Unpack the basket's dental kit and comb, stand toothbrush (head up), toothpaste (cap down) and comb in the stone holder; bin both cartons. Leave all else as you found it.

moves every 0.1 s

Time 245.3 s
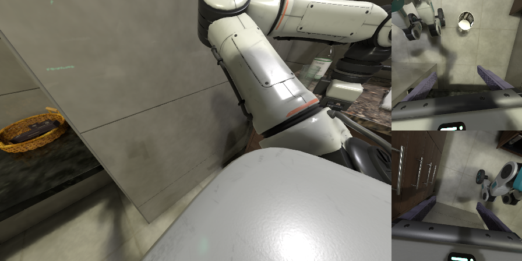C540 R587568328500600500434500425128e512497334 L377550227500600500434500425128e403493157 E450540

hold
E508500
E528500
E557500
E588499
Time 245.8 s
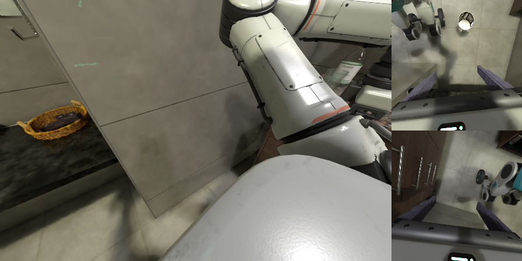C540 R600568314500600500423500436128e527497331 L378550245500600500424500436128e393493172 E459540

E617499
E638499
E651499
E654499
E648499
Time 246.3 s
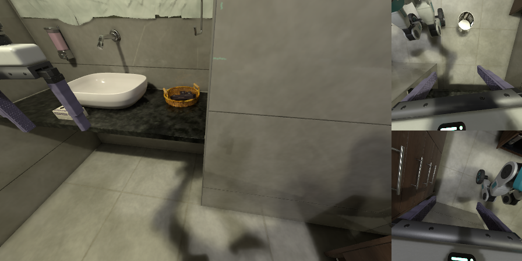C540 R628568219500600500400500507128e588497283 L421550326500600500400500507128e381493263 E503540

E632499
E609500
E578500
E545500
hold
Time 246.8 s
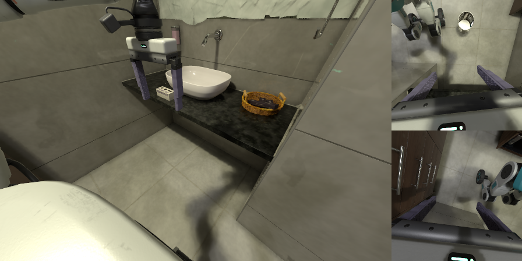C540 R606568160500600500416500554128e601497235 L474550351500600500415500553128e409493314 E531540

hold
hold
hold
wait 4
L498500501501502500500
L496499502502503500500
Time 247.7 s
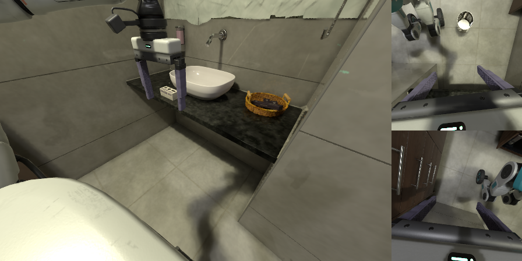C540 R605568158500600500416500555128e601497233 L475550352500600501417499556128e410493316 E532540

L494498503503504500500
L492498505504506501500e494499495
L491499505505508501500e493498493
L490498506506510501500e490500492
L488498507506511501500e489501492
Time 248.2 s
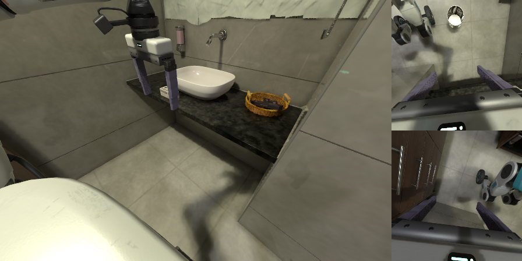C540 R605568158500600500416500555128e601497233 L470549355500599510427493568128e406493313 E532540

L487497507507512502500e487502491
L486497507508514502500e486503491
L485497508509515503500e485505490
L485497509510517504500e485506489
L486497508510519505500e484507489
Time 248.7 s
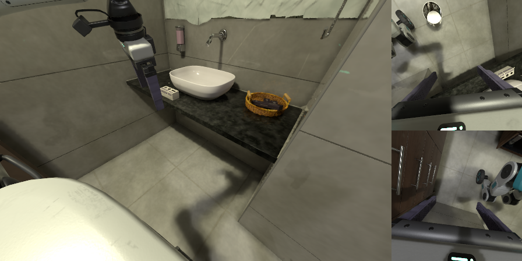C540 R605568158500600500416500555128e601497233 L462547359500596527450477584128e398495307 E532540

L487496508510520505500e483508489
L488496508511522506500e483510489
L490496507512523507500e483513489
L493496506513524509500e484514490
L496495506514526510500e485516491
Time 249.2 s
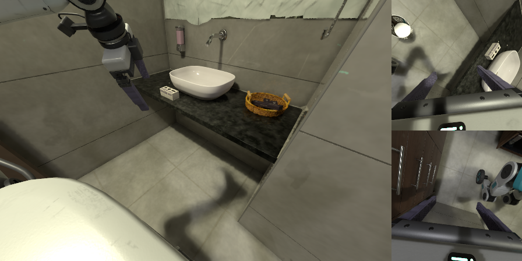C540 R605568158500600500416500555128e601497233 L457545363505588548495453588128e388502302 E532540

L501495507515526509500e486518492
L510497509517525507500e486521494
L524500512517522500500e488522496
L538501512515518491500e491522499
L547500509512514483500e494520501
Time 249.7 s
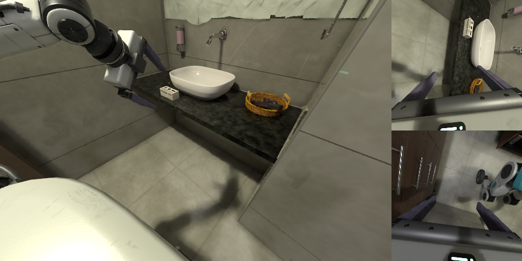C540 R605568158500600500416500555128e601497233 L470544369530569566525427564128e381514299 E532540

L551495504509510477500e496517502
L552489499505509473500e498515503
L552482494502509470500e498514503
L550476488499510468500e499511502
L547473481497511468500e499510502
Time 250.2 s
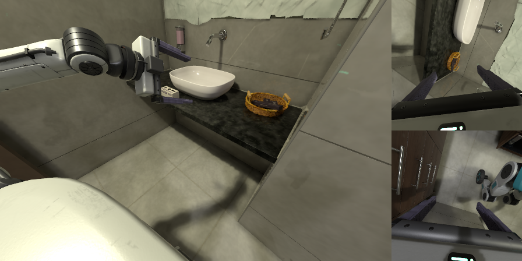C540 R605568158500600500416500555128e601497233 L498535365571537560494419558128e380522301 E532540

L543470474495513468500e500509502
L539468467493516469500e500508502
L533465461493519471500e500507502
L526460456496521472500e502510504
L519451451503523474500
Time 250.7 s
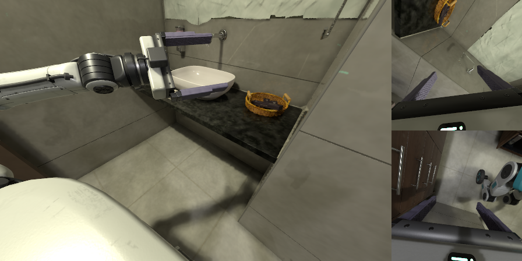C540 R605568158500600500416500555128e601497233 L516515343596494528475435572128e380527302 E532540

L511444445515525477500
L503445444526522481500
L499456442531520485500
Re500500499 L497470440533519488500e513516518
L496484439534519491500e514511519
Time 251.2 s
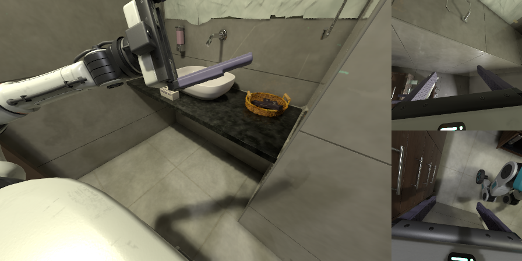C540 R605568158500600500416500555128e601497233 L516492313591465479477413544128e384536309 E532540

Re500500500 L496495431538521493500e517506521
L496512439535519498500e518501521
L496524448534517501500e517499519
Re500500500 L496534456534516503500e518494517
L496542465533515506500e517491515
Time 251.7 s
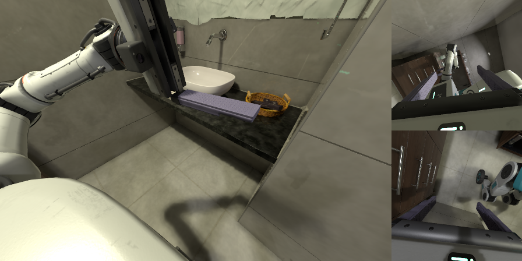C540 R605568158500600500416500555128e601497233 L513504282574495433481403486128e394536319 E532540

L496547477533513508500e516488514
L495549488533511509500e517486513
L495549499532508511500e516485511
L495548510531506512500e514483509
L494544519530504513500e515479507
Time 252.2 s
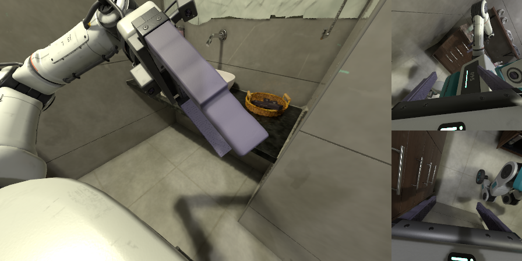C540 R605568158500600500416500555128e601497233 L511530281557550435491425434128e403528326 E532540

L493538526530503513500e514479506
L492532532529501513500e513479504
L491526536527499512500e511478501
L490519538525497512500e509480500
L490512540523496511500e509480499
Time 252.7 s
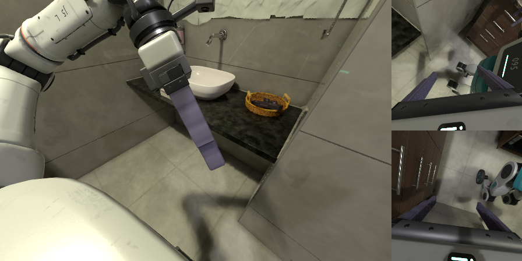C540 R605568158500600500416500555128e601497233 L506545300541587473505468405128e409517327 E532540

L490507539522496510500e508481498
L489502537520495510500e507482498
L488498535518494509500e506484497
L489495532517495507500e505485496
L490493528515495506500e504487496
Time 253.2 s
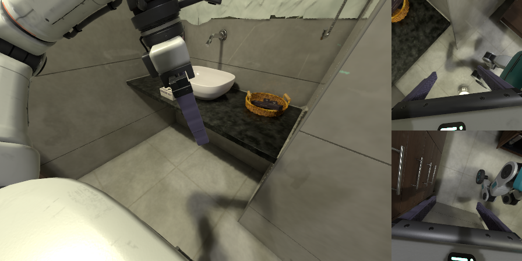C540 R605568158500600500416500555128e601497233 L500545320528596509516505401128e412508326 E532540

L491492524513495506500e504488497
L492492520511496505500e504490497
L493492515509497504500e502492497
L494494511506497503500e501494497
L496496508504498501500
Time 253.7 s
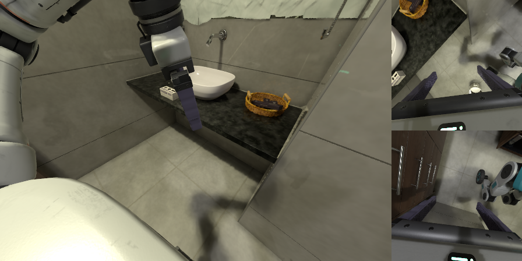C540 R605568158500600500416500555128e601497233 L496541329519594527522523405128e414502324 E532540

L498498505503499501500
hold
hold
R491484498492497505460 L494500502500500500460
R481466496483494510460 L487501505500500500460
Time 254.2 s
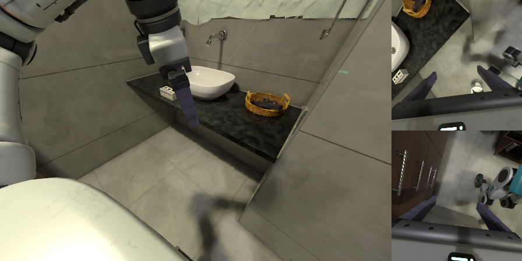C540 R602563158495600492415500552128e600498236 L494540331518594529523525406128e413502324 E532540

R475453497477492514460 L482502509499500499460
R471446499474492517500 L480502509
R467444505473494519460 L478501509500500500460
R466444512474497519460e474538534 L478502510500500501462
R465446518476500518464 L481502509
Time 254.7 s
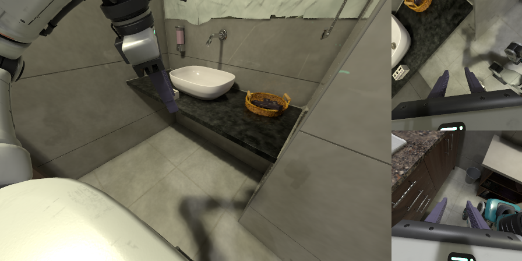C540 R585533161468578446410494543051e587516258 L483541336519594528522524406050e403510321 E532540

R463449524478503517500 L486501506
R461453530480506516500 L493500503
R459458535481509514500e486539510
R458464540483513511500e496541503
R458470544486517508500e507538496
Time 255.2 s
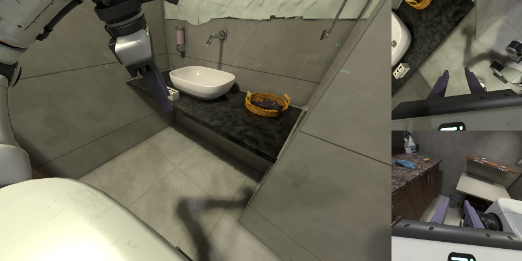C540 R564510180443544431420490560046e578538266 L480542337519594528522524406050e401512320 E532540

R457477548489521504500e513530492
R457484551491523500500e510518493
R459491555494526496500e508506495
R462497559496529491500e516500492
R468501563499531488500e533496482
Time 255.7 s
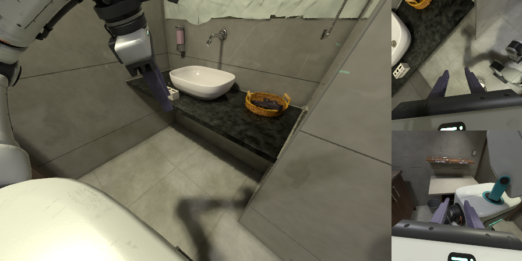C540 R542504211420542458456505589046e583546263 L480541337519594528522524406050e401512320 E532540

R475505566501531485500e548490470
R482508567502530483500e551485464
R486509568502528482500e544474464
R488510567501525482500e535466467 L499500500e500500500
R489512566501522481500e525459471 Le498500499
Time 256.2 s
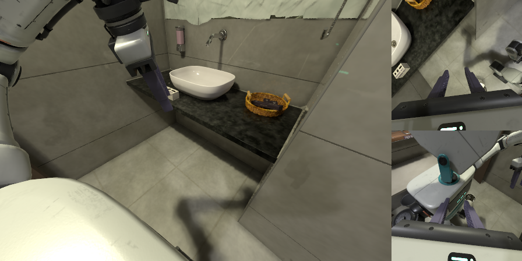C540 R533509248428569497506511599046e605535246 L480541337519594528522524406050e401512320 E532540

R488517564501520480500e514454477
R487520561500519479500e503448483
R487525559501518477500e492444489
R488529557502518475500e481442494
R491532555503517473500e469445501
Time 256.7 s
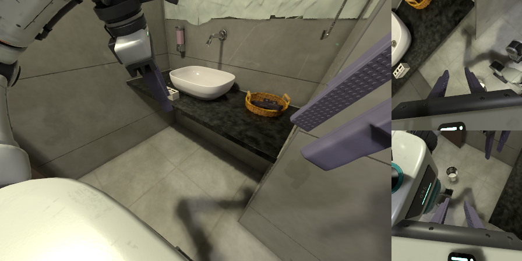C540 R527523280468594514541501591046e603507240 L480542337518594528522524406050e401512320 E532540

R495533552505516472500e460452507
R498530545505514474500e458465512
R500523535505511478500e461475512
R501512520504507487500e477485505
hold
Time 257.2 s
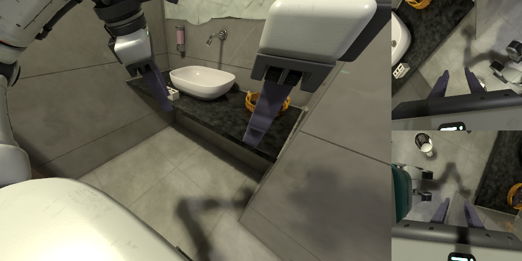C540 R526535298508597521554478581046e583490246 L480542337519594528523524406050e401512320 E532540

hold
hold
hold
R500500500
E491500
E467500
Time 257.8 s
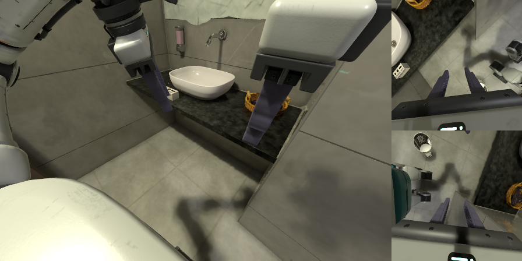C540 R526535299507597522553478582046e583490246 L479542337518594528523524406050e400512319 E532540

E435500
E407500
E392500
E397500
E421500
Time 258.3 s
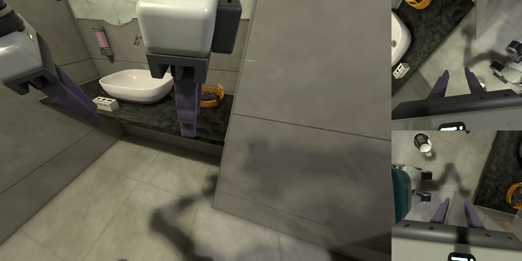C540 R493535304497597523511478597046e568490282 L435542318504594534563524426050e371512266 E505540

hold
hold
hold
hold
hold
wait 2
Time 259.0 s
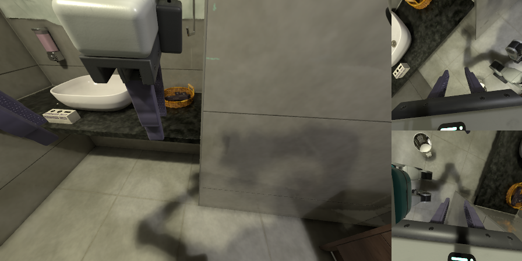C540 R482535302493597522496478597046e559490293 L422542307498594534574524437050e368512246 E496540

B501500502
B503500510
B506500523
R499500500 B509500537
B512501549
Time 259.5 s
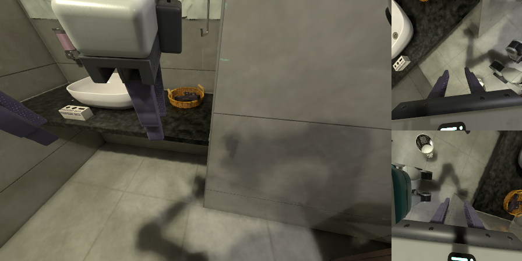C540 R482535302493597522496478597046e560490291 L422542307498594534574524437050e368512248 E496540

R499500500 L499500499 B514501559
B516501566
L499500499500499500500 B518501571
B518501573
L500501500500500500500 B518501572
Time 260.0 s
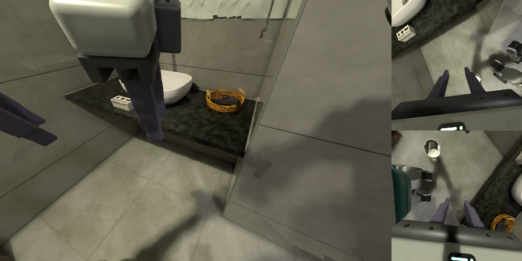C540 R482535302493597522496478597046e561490290 L422542306498594534574524437050e368512248 E496540

L500500500 B517501568
B515501561
B513501553
B510501542
L501500500 B507500530
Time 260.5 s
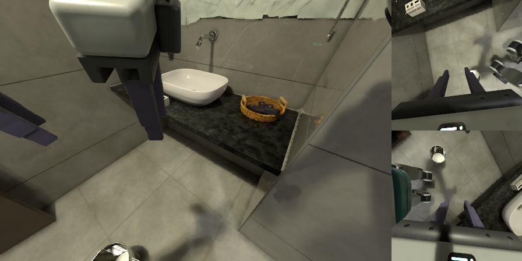C540 R482535302493597522496478597046e560490291 L422542306498594534574524437050e368512247 E496540

B504500516
R502500500 L502500501
R501500500 L501500501
hold
hold
hold
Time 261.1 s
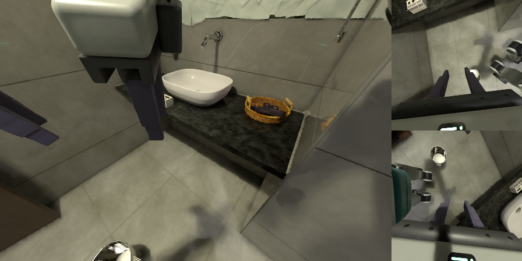C540 R482535302493597522496478597046e559490293 L422542307498594534574524437050e368512246 E496540

hold
B508500504
B522500512
B537501521
B548501528
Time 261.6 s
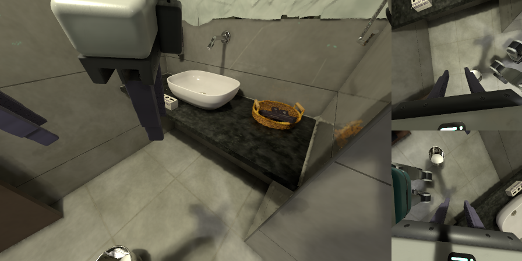C540 R482535302493597522496477597046e560490289 L422542307498594534574524437050e368512245 E496540

B553501530
B551501529
B543501525
B531501518
B515501509
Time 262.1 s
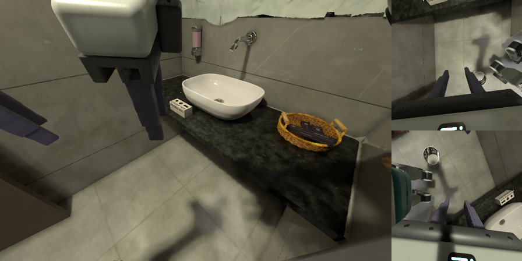C540 R482535302493597522496478597046e559490291 L422542307498594534574524437050e368512245 E496540

hold
B499500500
hold
B503500501
B505500502
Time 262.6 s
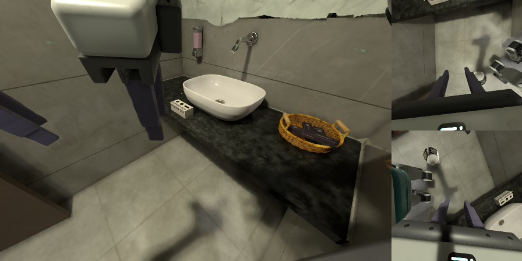C540 R482535302493597522496478597046e559490292 L422542307498594534574524437050e368512246 E496540

B506500503
B506500504
B507500504
B508500505
B509500505
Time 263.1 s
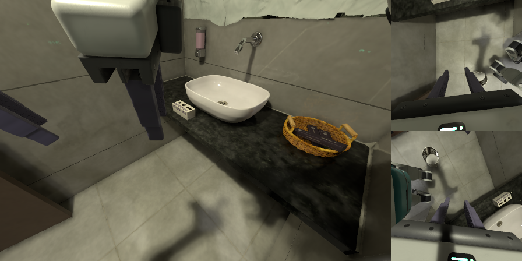C540 R482535302493597522496478597046e559490292 L422542307498594534574524437050e368512246 E496540

B509500505
B509500505
B510500505
B510500506
B510500506
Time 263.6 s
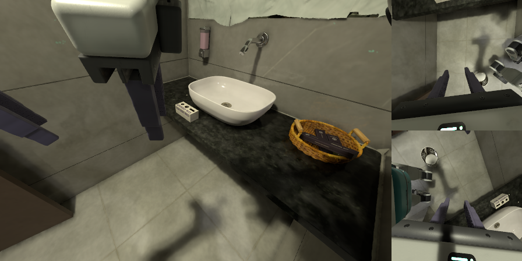C540 R482535302493597522496478597046e559490292 L422542307498594534574524437050e368512246 E496540

B510500506
B510500506
B511500506
B511500506
B510500506
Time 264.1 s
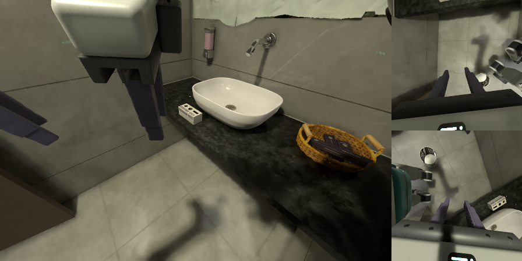C540 R482535302493597522496478597046e559490292 L422542307498594534574524437050e368512246 E496540

B509500505
B509500505
B508500505
B508500505
B507500504
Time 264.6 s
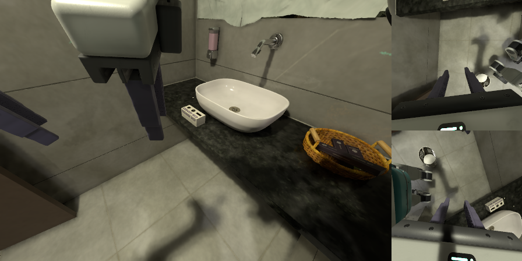C540 R482535302493597522496478597046e559490292 L422542307498594534574524437050e368512246 E496540

B506500503
B506500503
B505500503
B504500502
B502500501
